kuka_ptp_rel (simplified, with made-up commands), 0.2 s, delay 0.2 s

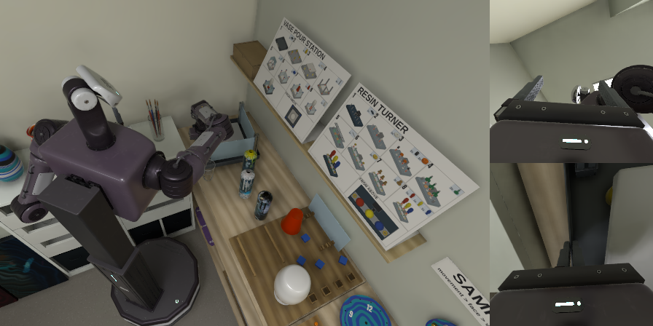R joints 85 7 -117 56 -56 17 -74, 577 -28 33, 0 17 -98, 62 -77 -14, 5. L joints -43 13 -13 135 8 90 99, 230 187 428, 0 0 100, -95 32 0, 110. Torso joints 825. Base. Camera -342 -529 1174, 61 15 -78, 34 -94 9

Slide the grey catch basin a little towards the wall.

R: PTP_REL {A1 0.14, A2 0.39, A3 -0.67, A4 -0.81, A5 0.16, A6 1.07, A7 -1.74}
R: GRIP(0.0)
L: PTP_REL {A1 0.01, A2 -0.04, A3 0.03, A4 -0.01, A5 0.00, A6 -0.01, A7 0.05}
